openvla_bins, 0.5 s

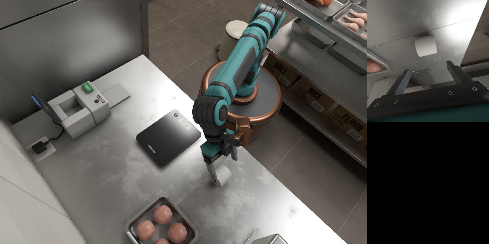R 137 147 842, 27 80 54, 75 -53 40, 91. Camera 906, 10 -51 -86

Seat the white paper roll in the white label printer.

131 149 157 128 128 128 170
